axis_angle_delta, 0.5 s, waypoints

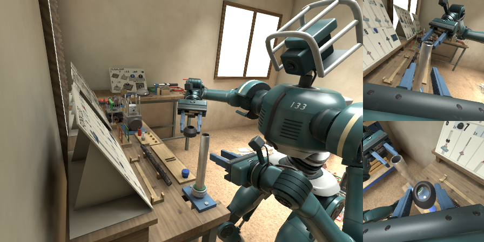R 416 -116 227, 35 68 -65, 88 -47 0, 49. L 401 54 210, 18 -97 -14, -98 -18 0, 35. Base. Camera 722 462 488, -40 -86 -33, -91 40 7

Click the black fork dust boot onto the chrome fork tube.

right position: -0.3 8.0 5.1; rotation: 0.03 -0.03 1.00 6.9; gripper: 4.6
left position: 0.0 0.0 0.0
base: 0.0 0.0 0.0
